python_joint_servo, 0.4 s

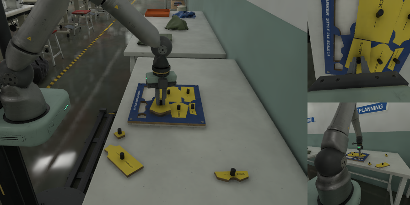R joints -11 32 -2 102 1 46 84, 552 87 51, 0 -1 -100, 97 26 0, 12. Torso joints 494. Base. Camera 585 -787 541, -6 87 -49, 100 7 0
arm.servo_j([-0.194, 0.560, -0.031, 1.776, 0.015, 0.807, 1.469])
arm.gripper.move(0.012)
torso.move(0.494)
base.move(0.000, 0.000, 0.000)

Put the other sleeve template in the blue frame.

arm.servo_j([-0.170, 0.562, -0.002, 1.777, -0.007, 0.803, 1.486])
arm.gripper.move(0.000)
